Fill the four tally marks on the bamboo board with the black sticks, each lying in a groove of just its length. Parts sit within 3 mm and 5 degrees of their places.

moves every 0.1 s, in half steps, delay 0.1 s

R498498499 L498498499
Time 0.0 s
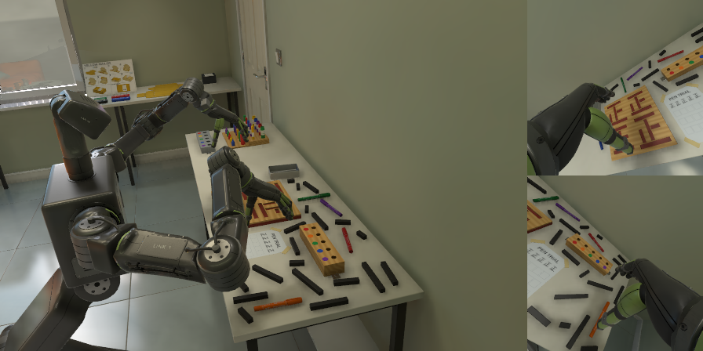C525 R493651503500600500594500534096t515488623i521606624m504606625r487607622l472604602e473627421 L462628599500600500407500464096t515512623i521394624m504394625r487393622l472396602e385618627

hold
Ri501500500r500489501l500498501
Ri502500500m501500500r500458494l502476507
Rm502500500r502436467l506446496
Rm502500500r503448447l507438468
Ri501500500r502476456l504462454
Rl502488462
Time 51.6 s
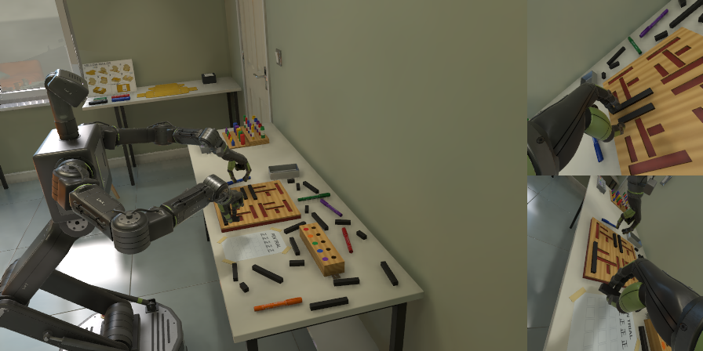C525 R460685568510599513512486598010t515534624i523559625m506559625r490542556l478542551e409641479 L463688649500600500405500468027t515474624i524432626m506433626r490460566l479462559e380648689

R490508608505470497500
R490514608505470497500 L498496501
R489520604505472497500
R490522594505474497500
R490522579503478497500
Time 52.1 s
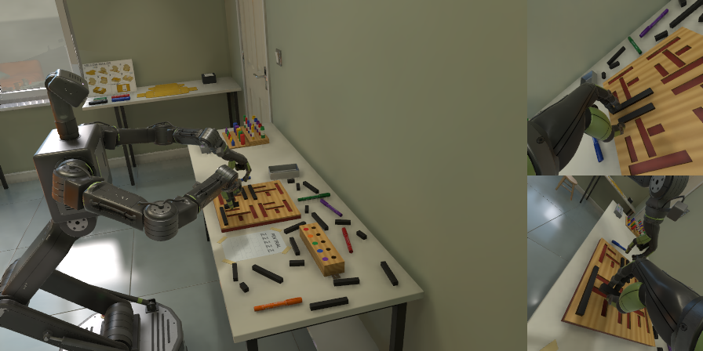C525 R457689598508598520484482597010t515534624i523559625m506559625r490542556l478542551e422647501 L463688649500600500405500468027t515474624i524432626m506433626r490460566l479462559e380648689

R492520556501486498500e511512557
R495520535502494499500e505508534
R498510515
hold
hold
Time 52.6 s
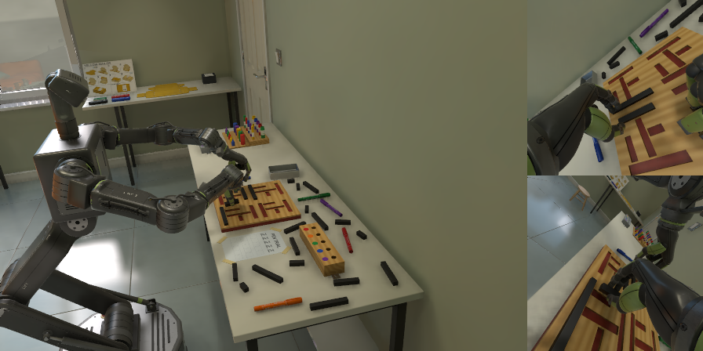C525 R456695612507597522473480594010t515534624i523559625m506559625r490542556l478542551e424651515 L463688649500600500405500468027t515474624i524432626m506433626r490460566l479462559e380648689

hold
hold
R498498501
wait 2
L497498497
hold
L499498498
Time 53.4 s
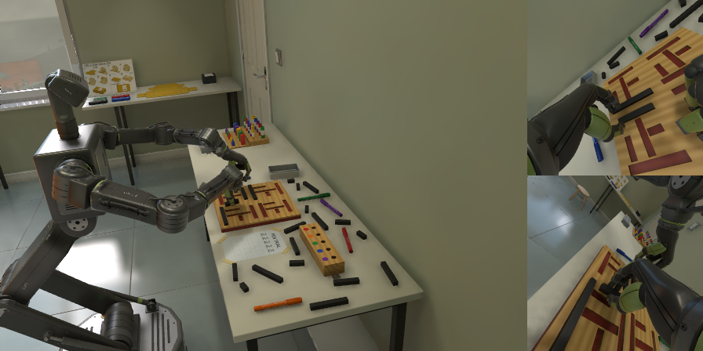C525 R456695613507597523473480594010t515534624i523559625m506559625r490542556l478542551e424651515 L463688649500600500405500468027t515474624i524432626m506433626r490460566l479461559e380648689

hold
R499504496
R500514492502502499500
R499518490
R498516494
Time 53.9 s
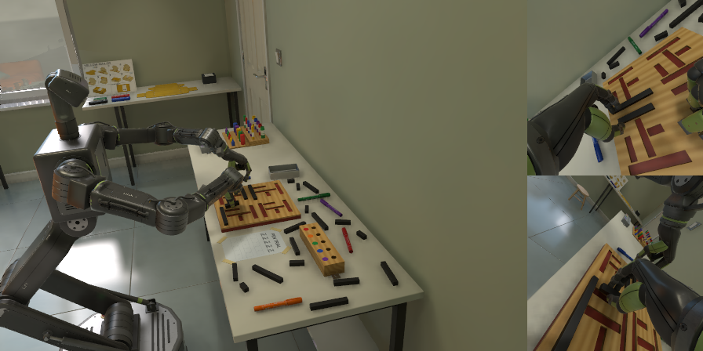C525 R456697612507597523474479594010t515534624i523559625m506559625r490542556l478542551e424652514 L463688649500600500405500468027t515474624i524432626m506433626r490460566l479461559e380648689

R498512499
R498506501501500502500
R496502499
R493500498499500504500
R495500497496500509500
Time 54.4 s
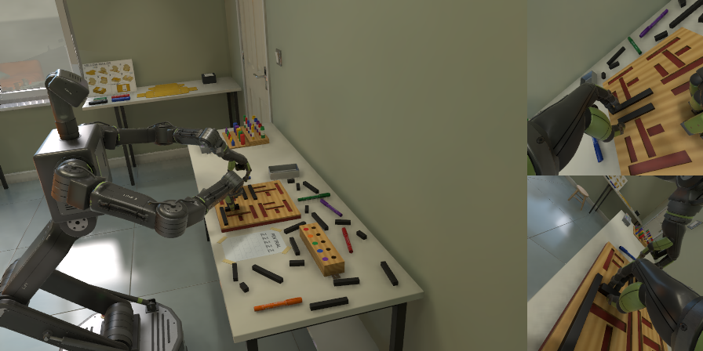C525 R456700611506597523474479594010t515534624i523559625m506559625r490542556l478542551e423654514 L463688649500600500405500468027t515474624i524432626m506433626r490460566l479461559e380648689

R500502500494500518500
R502502499492500517500
R501502496488500507500
R499502496483500498500
R497504503476500494500t501516495i499491497m499491496r500501500
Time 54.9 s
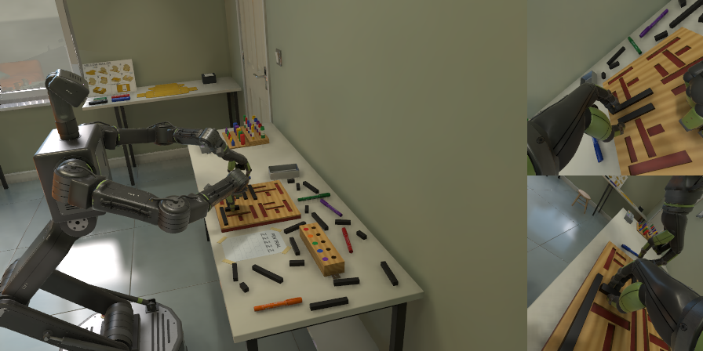C525 R456700611496599516476484596010t515535624i523559625m506559625r490542556l478542551e424653518 L463688649500600500405500468027t515474624i524432626m506433626r490460566l479462559e380648689

R497504505476500494500
R497502505482500496500
R499502502491500498500
hold
R498500499499500498500
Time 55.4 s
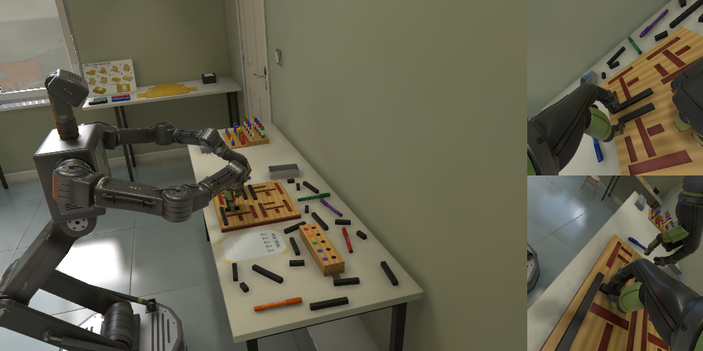C525 R456701611500600500476500597010t515534624i524559625m505559625r490543556l478542551e426648524 L463688649500600500405500468027t515474624i524432626m506433626r490460566l479461559e380648689

hold
hold
R499500498t500508498i499496499m500496498 L498498501501500498500
Rt499500500i500499500m500499500 L497498503501500496500
Rt500498500i500502500m500502500
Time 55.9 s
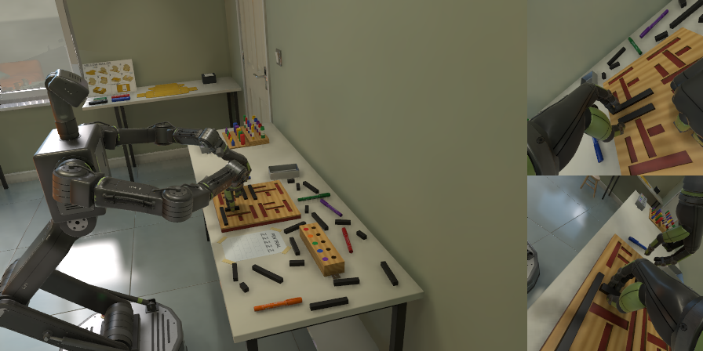C525 R456701611500600500476500597011t515534624i524560626m505560625r490543556l478542551e427647524 L463688649501600501405501468027t515474624i524432626m506433626r490460566l479461559e380648689

R498498499t500496500i500504500m500504500
R499488498t500496500i500504500m500504500
R501476496t500499500i500500499m500499500e504484499 L499496498
R504466482t500495500i500505500m500504500r500499502l500499501
R507462465m500504500r500498506l501498505
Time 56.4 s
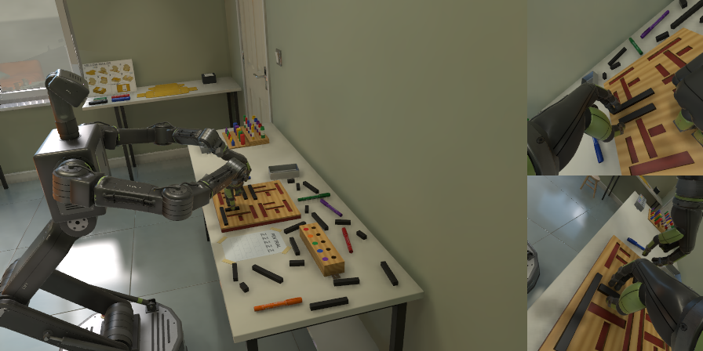C525 R456698611500600500476500597017t514530624i524563625m506563626r490543556l478542551e427646524 L463688650502600501405502468027t515474624i524432626m506433626r490460566l479461559e379649689

R514464436r500499505l500499504
R520468414501502502500t501498500m501502500r500499503l501498504
R523472401r500500502l501499504e485488429
R522476397500502500500r500500502l501499504e483484430
R523482394500502500500r500500502e480490435
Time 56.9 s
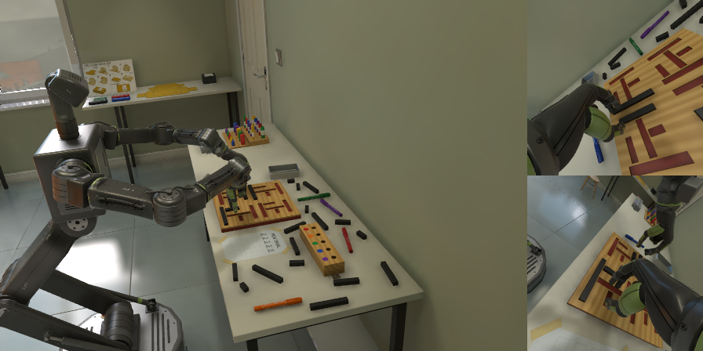C525 R462690590500600501478499597027t515526624i524568626m506567626r490541562l479539557e425642509 L463688649502600501405502468027t515474624i524432626m506433626r490460566l479462559e379648689

R523488394500502500500r500500502e478494440
R525494394500502500500r500500502l500500501
R525496394500502500500
R523498394
R525498394500502500500r500499501
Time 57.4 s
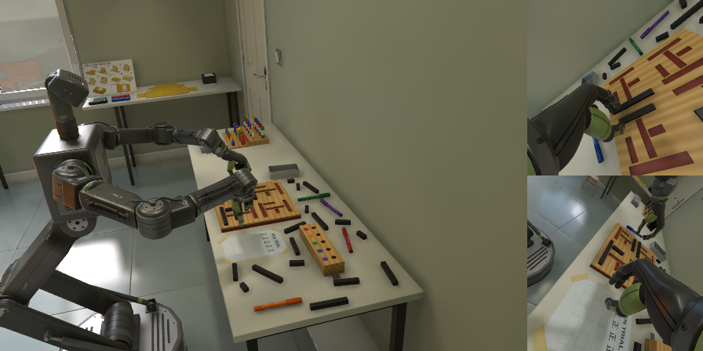C525 R469688561500600501479499598027t515526624i524568626m507567626r490541565l478539560e419640493 L463688649502600501405502468027t515474624i524432626m506433626r490460566l479462559e379649689

R525498394e484490471
R524498396500502500500
R521496409
R517498423
R512498443
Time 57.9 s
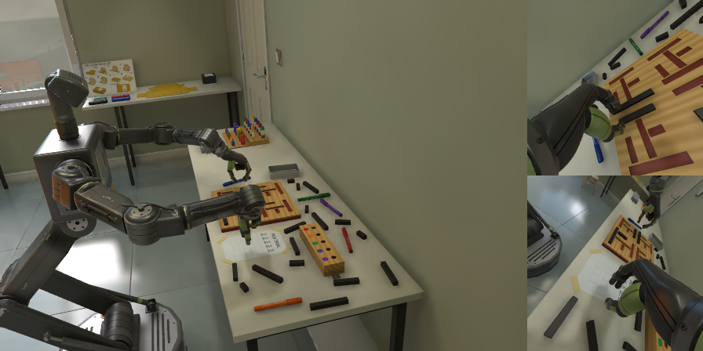C525 R476688534500600502481498598027t515526624i524568626m507567626r490540566l478539560e414639485 L463688649502600501405502468027t515474624i524432626m506433626r490460566l479461559e379649689

R508498461
R503498481
hold
hold
hold
R499496502500502500500
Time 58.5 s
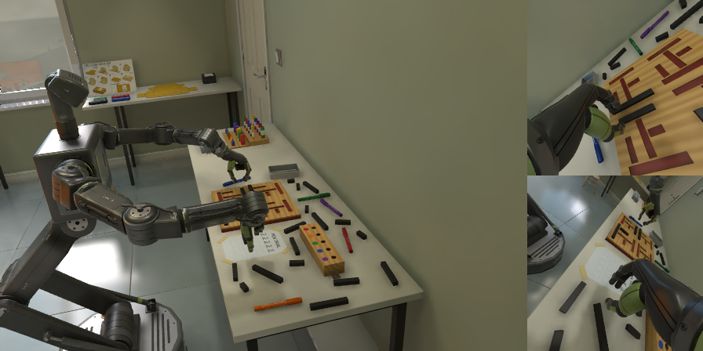C525 R477688526500600502481498598027t515526624i524568626m507567626r490540566l478539560e414639484 L463688649502600501405502468027t515474624i524432626m506433626r490460566l479461559e379649689

hold
L497498503
R496498501
hold
hold
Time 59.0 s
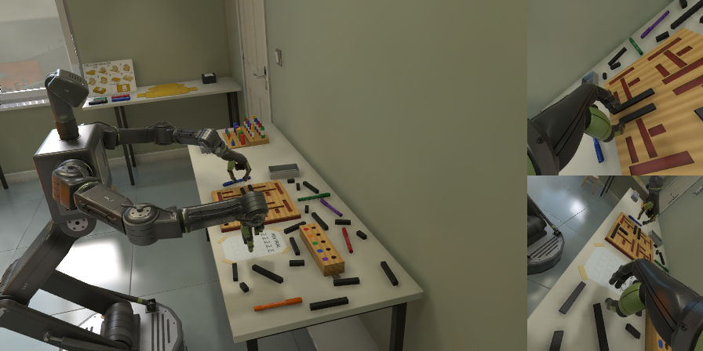C525 R477688526500600502482498598027t515526624i524568626m507567626r490540566l478539560e414639484 L463688650502600501405502468027t515474624i524432626m506433626r490460566l479461559e379649689

hold
B502498500
B506492500
B512483500
L503500497 B519474500
B526466501
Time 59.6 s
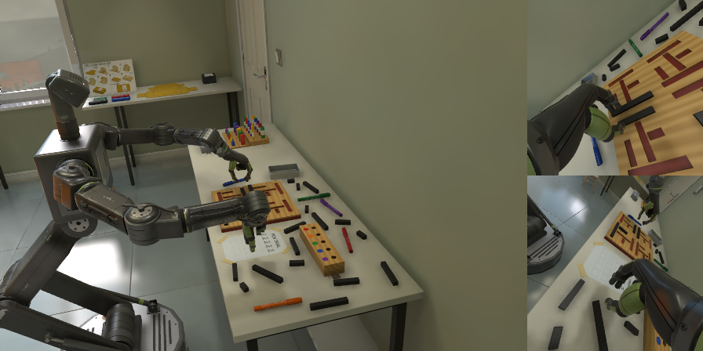C525 R480687524500600502482498598027t515526624i524568626m507567626r490540566l478539560e417639481 L466688648502600500405502468027t515474624i524432626m506433626r490460566l479462559e382649687

B531460501
B534455500
B537451500
B539448501
B540447501
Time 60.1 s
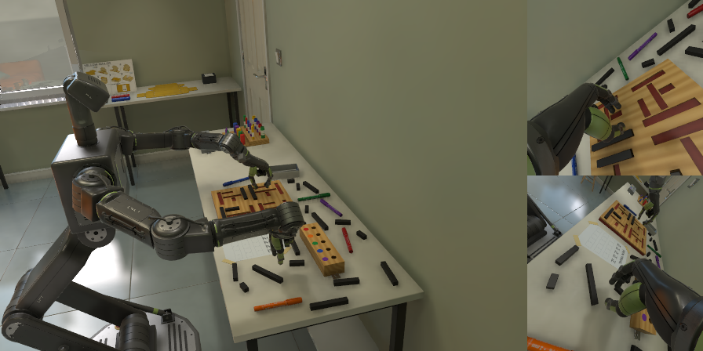C525 R502688506500600502481498598027t515526624i524568626m507567626r490540566l478539560e439639464 L488688630502600501405502468027t515474624i524432626m506433626r490460566l479461559e404649669

B540447500
B538450500
B535454501
B532458501
B527464500
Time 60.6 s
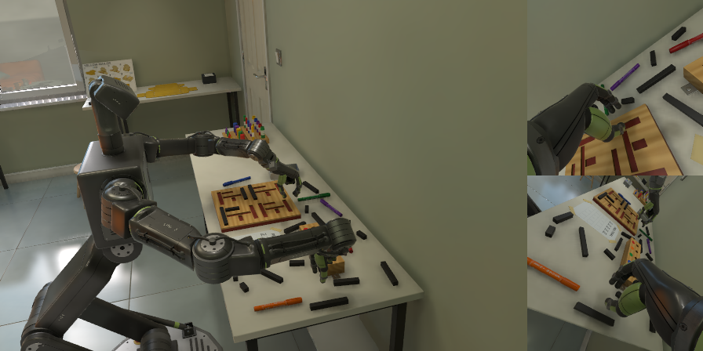C525 R530688484500600502481498598027t515526624i524568626m507567626r490540566l478539560e466639442 L516688608501600501405502468027t515474624i524432626m506433626r490460566l479461559e431649647

B521472500
B515480500
B509489500
hold
hold
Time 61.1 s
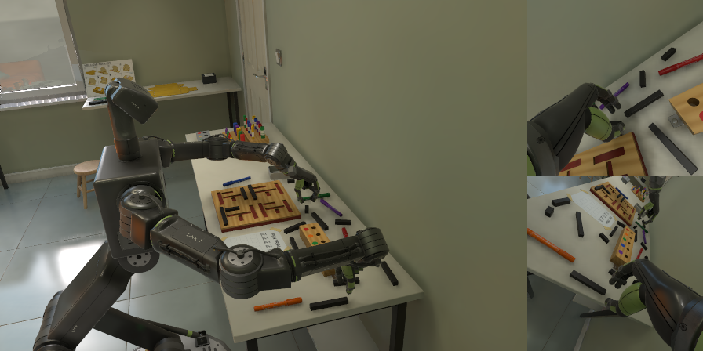C525 R544688473500600502481498598027t515526624i524568626m507567626r490540566l478539560e480639431 L529688597501600501405502468027t515474624i524432626m506433626r490460566l479461559e444649637

hold
hold
hold
hold
hold
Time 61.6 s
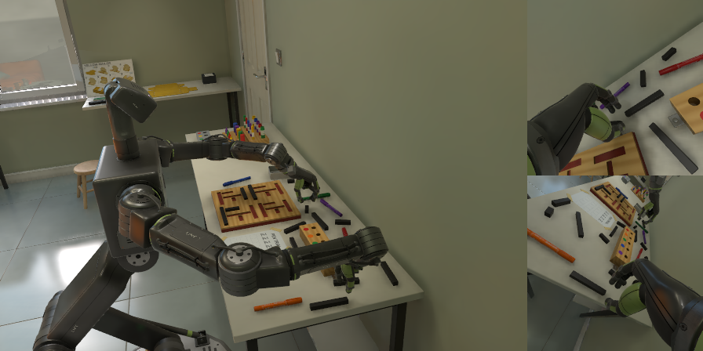C525 R543688474500600502481498598027t515526624i524568626m507567626r490540566l478539560e480639431 L529688597502600501405502468027t515474624i524432626m506433626r490460566l479461559e444649636

hold
hold
hold
R499508498 L499506498
R501520496 L499514496
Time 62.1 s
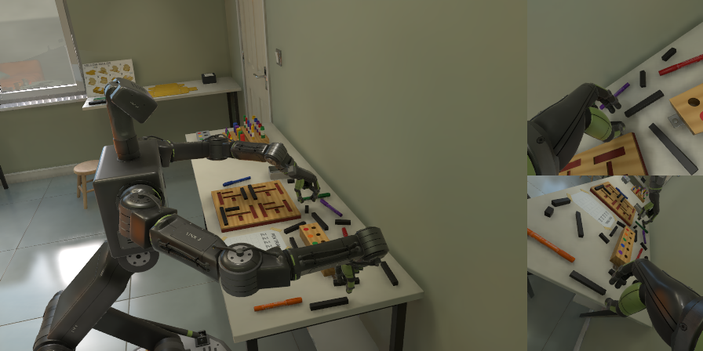C525 R543688474500600502481498598027t515526624i524568626m507567626r490540566l478539560e480639431 L529688597502600501405502468027t515474624i524432626m506433626r490460566l479461559e444649636

R501524498 L498518494
R499518498 L499514496
R498510499
L496500501
hold
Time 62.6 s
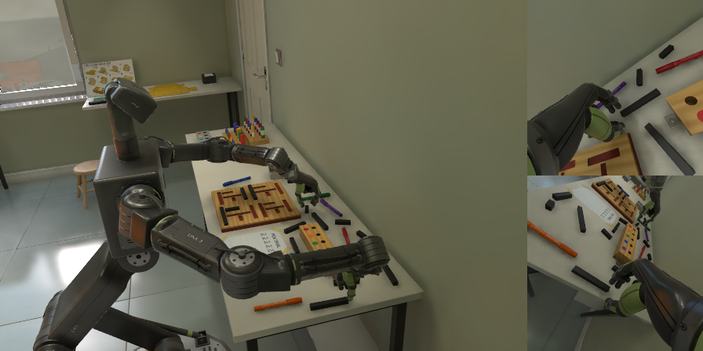C525 R544693473500600502481498598027t515526624i524568626m507567626r490540566l478539560e480641432 L529692596501600501405502468027t515474624i524432626m506433626r490460566l479461559e445650635

hold
R475508509 L519512485
R453520517 L539526467500498500500
R444526517 L544530455
R449524518 L539530461499498498500
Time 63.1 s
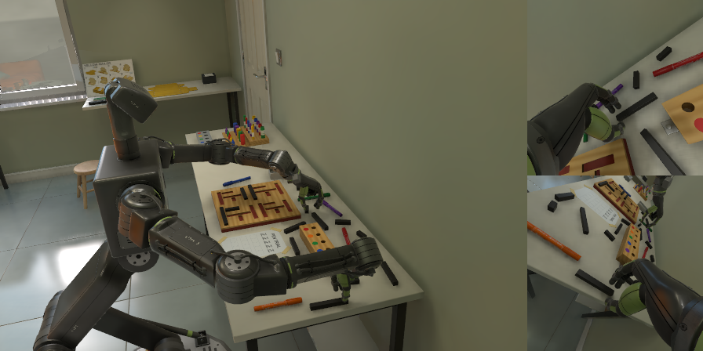C525 R539696474500600502481498598027t515526624i524568626m507567626r490540566l478539560e477643428 L533695592501600501406501467027t515474624i524432626m506433626r490460566l479461559e448652631

R466528513 L523534477
R486532508 L507534494
R497530503 L501530502
R498524501500498500500 L497524503
R498514499 L496512501
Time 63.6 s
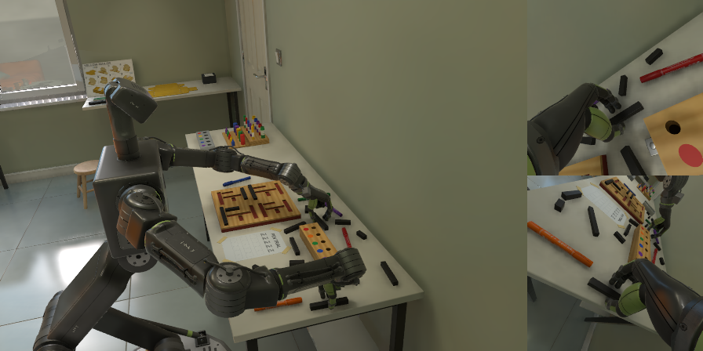C525 R532704477500600502481498598027t515526624i524568626m507567626r490540566l478539560e473646424 L539704587502600500406502466027t515474624i524432626m506433626r490460566l479461559e452656623

hold
hold
hold
R499494502 L499496502t500501501
R499490502t500504500i500494500m500494500 L499492502t500497501i500506500m500506500
R499490502
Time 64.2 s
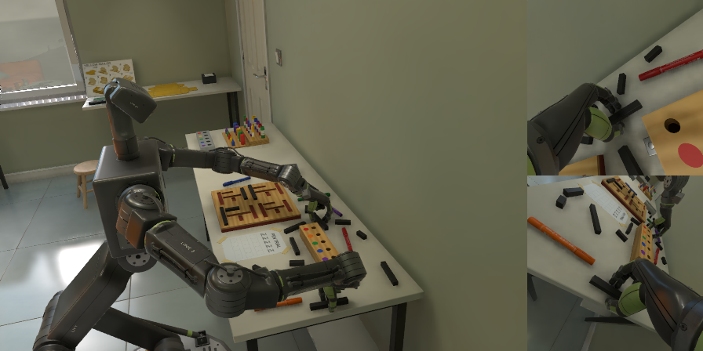C525 R532706477500600502480498598027t515526624i524568626m507567626r490540566l478539560e473647425 L539705587502600500406502466027t515474624i524432626m506433626r490460566l479461559e452657623

Rt500505500i500494500m500494500 Lt500494500i500507500m500506500
Rt500504500i500494500m500494500 Lt500494500i500507500m500506500
Rt500504500i500494500m500494500 Lt500494500i500507500m500506500
Rt500504500i500494499m500494499 Lt500495500i500507500m500506500
Rt500502499i500497499m500498499 Lt501495498i499503498m500502498
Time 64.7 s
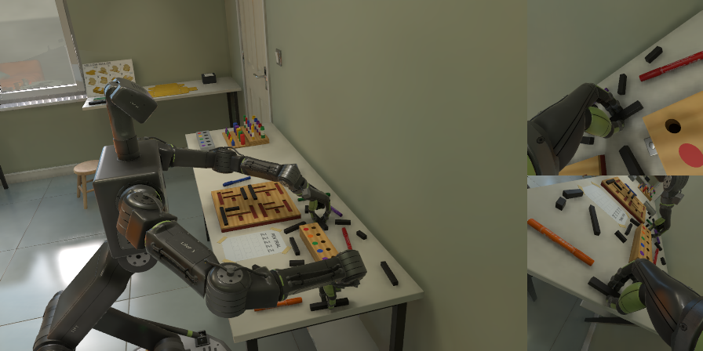C525 R532705477500600502480498598013t515531624i524559626m507559626r490540566l478539560e473646424 L539704587502600500406502466013t515469625i524441626m506441626r490460566l479461559e452657623

R498498501t501510497i499496498m499496498r500500499l500500498 L498498501t501488496i498505497m500504497r500499498l500499498
Rt501516495i498494498m499494497r500500497l501500497 Lt502481493i498507496m500507495r500500497l501500497
Rt502518494i498492497m499493496 Lt502481493i498508497r500500497l501499497
Ri498491497m500492496r500500497l501501497 Lt502482494i498509497m500508496r500500497l501499497
Rm500491496r500500497 Lr500500497
